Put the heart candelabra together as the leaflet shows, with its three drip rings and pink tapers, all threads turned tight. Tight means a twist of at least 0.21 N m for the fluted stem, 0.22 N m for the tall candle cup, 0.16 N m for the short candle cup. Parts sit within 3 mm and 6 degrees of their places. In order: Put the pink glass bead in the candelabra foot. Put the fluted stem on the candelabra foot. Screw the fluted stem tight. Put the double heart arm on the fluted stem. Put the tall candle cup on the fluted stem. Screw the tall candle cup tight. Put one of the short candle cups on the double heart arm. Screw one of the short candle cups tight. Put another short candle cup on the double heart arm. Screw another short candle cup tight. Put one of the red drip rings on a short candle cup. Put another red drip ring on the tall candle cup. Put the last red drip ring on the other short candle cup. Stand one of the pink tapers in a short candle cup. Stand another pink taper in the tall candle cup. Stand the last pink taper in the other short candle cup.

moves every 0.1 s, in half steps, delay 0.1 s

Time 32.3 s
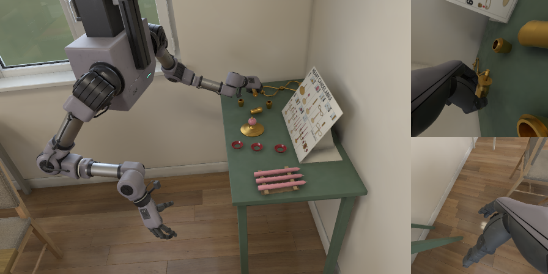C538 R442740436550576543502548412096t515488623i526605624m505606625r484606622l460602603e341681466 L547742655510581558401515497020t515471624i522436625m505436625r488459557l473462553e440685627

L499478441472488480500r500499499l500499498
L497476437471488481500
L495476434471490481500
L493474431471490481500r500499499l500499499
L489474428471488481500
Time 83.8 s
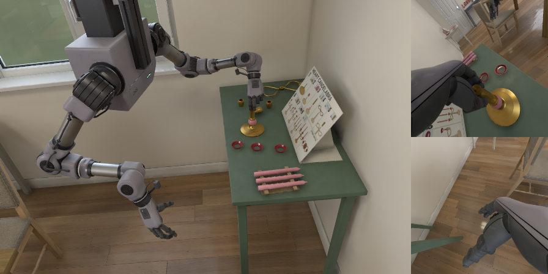C538 R442740436550576543502548412096t515488623i526605624m505606625r484606622l460602603e341681466 L535721584501600500515500599020t515471624i522435625m505436625r488458556l472461552e461680625

L501498497501522502500
hold
hold
L502498499501498502500t500491498i500505499m500503499l500499499
L500498500500494500500t500497500i500502500m500501500l500499500
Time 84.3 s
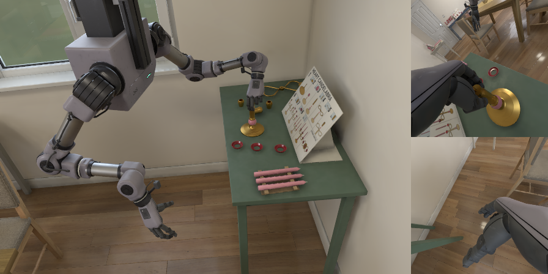C538 R442740436550576543502548412096t515488623i526605624m505606625r484606622l460602603e341681466 L535720584500600500532500595020t516471624i522435625m505437625r488458556l472461552e468682618

L499498498500488500500t500501500i500499500m500499500l500501500
L500500500500476500500l500501501
L500500500500442500500i500499500m500499500
L500500500500410500500t500500499i500499500m500498500
L498502501500396500500t500502500i500497500m500497500
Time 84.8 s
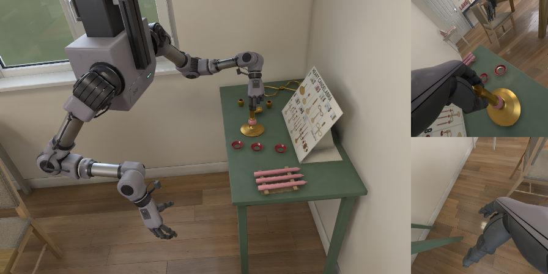C538 R443740436550575543502548413096t515488623i526605624m505606625r484606622l460602603e341681466 L535720584500600501501499600024t515474625i522434626m505435625r488458556l472461552e463680624

L497502499499394498500t500503500i500496500m500497500
L499500498498394497500
L499500498498394497500m500498500r500501505l500501503
L501500497499394498500l500501505
L502500499501392497500r500501505
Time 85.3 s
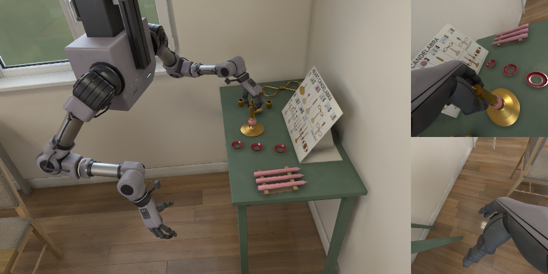C538 R442740436550576543502548413096t515488623i526605624m505606625r484606622l460602603e341681466 L535720584499600500418500557031t515476624i523430626m505431625r488459559l473461554e443681631

L502500499502390499500r500501505l500501504
L500500500502392499500r500501504
L500500500503392501500m500499501r500501503l500500502
L498502501504390502500l500500501
L499500498504394502500r500500501
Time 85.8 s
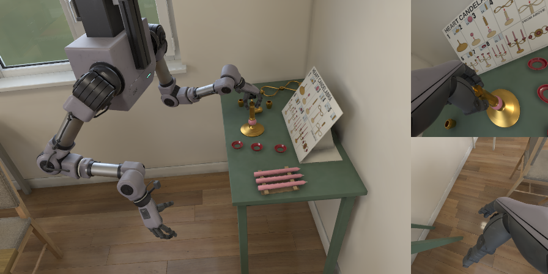C538 R442740436550576543502548412096t515488623i526605624m505606625r484606622l460602603e341681467 L535720584500600498408500462031t515476624i523430626m505430625r489460565l473462559e437701594

L499500498503402501500
L499500498503434501500
L499500498
hold
hold
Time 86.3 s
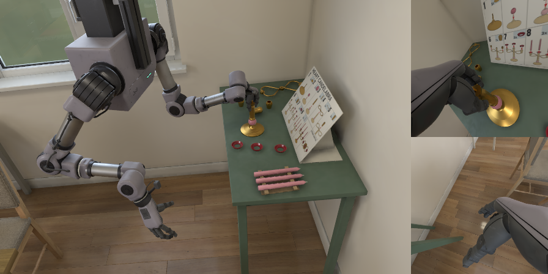C538 R442740436550576543502548412096t515488623i526605624m505606625r484606622l460602603e341681466 L535720584500600500443500418032t515476624i523430626m505430626r489460566l473462559e445702573

L500500500503502501500t500498500i500503500m500503500
L500500500503504501500t500495500i499506500m500506500
L500502500500506500500t500495500i499506500m500506500
L500500500500508500500t500495500i499507500m500506500
L500500500500514500500t499500500i500502500m500506500
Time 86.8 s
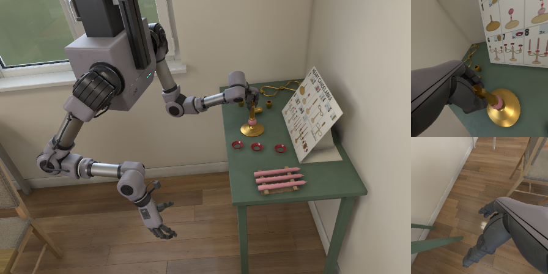C538 R442740436550576543502548412096t515488623i526605624m505606625r484606622l460602603e341681466 L535720584500600501440500420023t515473625i522435626m505435626r489460566l473462559e445702573

L500500500500520500500t500496499i500503499m500502499
L498502501500532500500t500491498i500505498m500503498r500500498l500500498
L499502498500548500500t501486496i499507498m500504497r500500497
L500500500498570501500t501488497l500500497
L500500500498588501500m500505498r500500497
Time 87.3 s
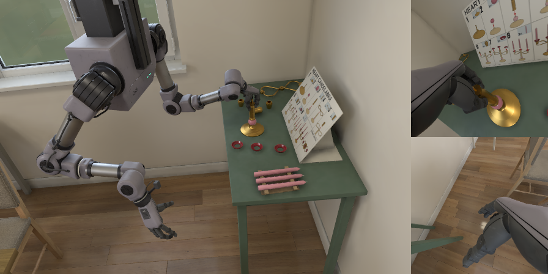C538 R442740436550576543502548413096t515488623i526605624m505606625r484606622l460602603e341681466 L535721584500600501418500443020t515471624i522436626m505437625r489460564l473462557e441702578

L501500502500594500500r500500497l500500498
L501500502500600500500t500489497l500500498
L500500500498600501500r500500497l500500498
L500500500498596501500
L500500500497596502500r500499497l500499498
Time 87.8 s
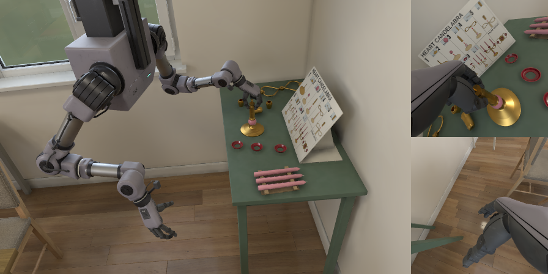C538 R442740436550575543502549413096t515488623i526605624m505606625r484606622l460602603e341681466 L535721584500600502404499528020t516472624i522436626m505437625r489460560l473462554e437694612

L500500500497596502500
L501500502497598502500
L501500502498598501500m500504498r500499499l500499499
L501498502498598501500
L500498500498600501500
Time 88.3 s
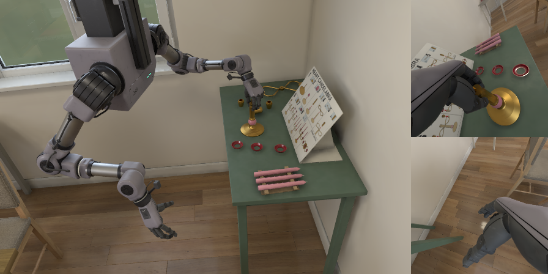C538 R442740436550575543502548413096t515488623i526605624m505606625r484606622l460602603e341681466 L535721584500600502462498593020t517471624i522435626m505437625r488458557l473461552e450678633

L500498500499598503500t497489497r500499499l500499499
L499498498499592503500
L502498499499560503500
hold
L502500499
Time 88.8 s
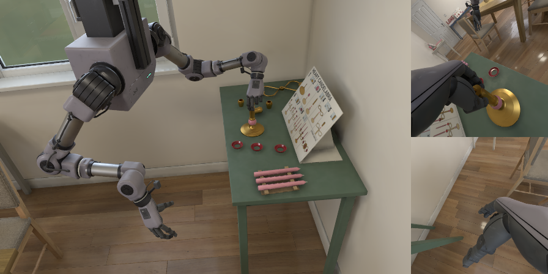C538 R442740436550576543502548412096t515488623i526605624m505606625r484606622l460602603e341681467 L535720584500600500532500595020t517471624i522436626m505437625r488457556l472460551e467681619

hold
Lt497492498i500505498m500503499
Lt499497500i500502500m500501500
L502500499500496500500t500501500i500499500m500499500
L500500500500488500500
L500500500500476500500i500499500m500499500
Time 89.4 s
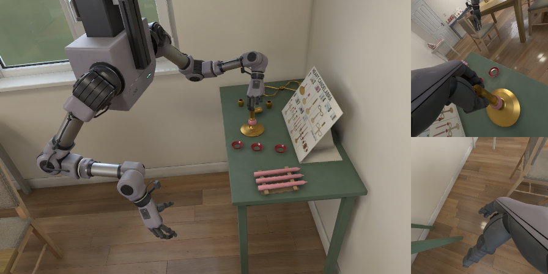C538 R442740436550576543502548412096t515488623i526605624m505606625r484606622l460602603e341681466 L535720584500600500529500596023t517473625i522435626m505436625r488457556l472460551e468682618

L500500500502448499500t500500499i500499500m500499500
L500502500502418499500t500502500i500497500m500497500
L497502502499404498500t500504500i500496500m500496500
L498500501499402498500m500496500
L500500500499404498500t499501500i500497500r500502504l500501504
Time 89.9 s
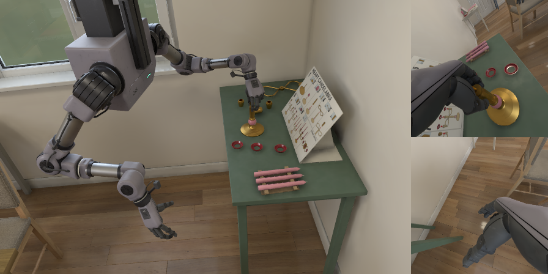C538 R442740436550575543502548413096t515488623i526605624m505606625r484606622l460602603e341681466 L535721584499600502467498595030t517476624i522431626m505433625r488457556l472460551e455678630

L501500497498404497500r500503506l501502505
L498500497499404496500t499499500i500500499m500499500r500502508l501502506
L499500498501402497500t499499500l500501504
L500500500502400499500r500500504l500500503
L500500500502400499500t499500500l500500502
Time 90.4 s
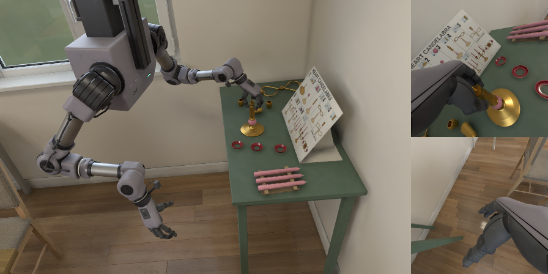C538 R442740436550576543502548412096t515488623i526605624m505606625r484606622l460602603e341681466 L535720584500600500406500534031t516476624i523430625m505430625r489460564l473462558e439687624

L500500500502400499500
L499502498502408499500
L499500498503442501500
L499500498503480501500
L499500503503496501500
